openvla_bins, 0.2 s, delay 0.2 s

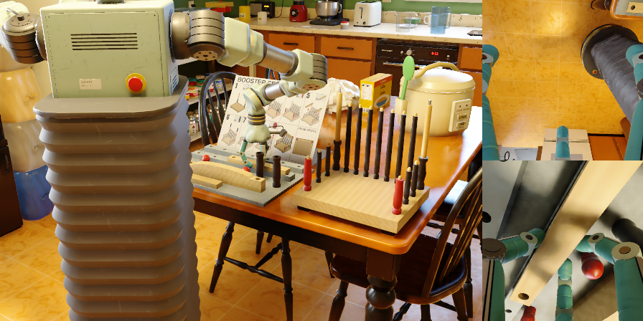R 55 12 1811, 2 93 37, -56 31 -77, 34, tips 0 -30 147, 17 14 145, -18 14 144. L -547 -400 1736, 2 93 36, 100 -1 -2, 142, tips 0 82 147, 71 -41 147, -71 -41 147. Base. Camera 712, -2 -93 -36

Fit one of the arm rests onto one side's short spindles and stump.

128 119 125 128 128 128 16 128 127 129 133 127 132 123 127 132 128 128 128 128 128 128 255 128 128 128 128 128 128 128 128 128 128 128 128
